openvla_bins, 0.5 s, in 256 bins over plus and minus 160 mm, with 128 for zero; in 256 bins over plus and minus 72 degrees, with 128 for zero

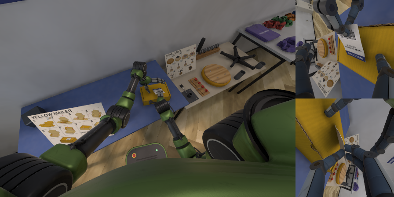R 97 -41 840, 5 -64 77, -3 -77 -64, 0, tips 0 -7 144, 12 5 146, -12 6 146. L 67 -92 858, 74 35 57, -67 47 58, 126, tips 0 81 143, 12 -81 143, -12 -80 143. Base. Camera 852, 0 -49 -87

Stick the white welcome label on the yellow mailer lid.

126 116 118 136 126 128 0 128 128 128 128 128 128 128 128 128 128 128 128 128 128 128 255 128 129 127 128 128 128 128 128 128 128 128 128
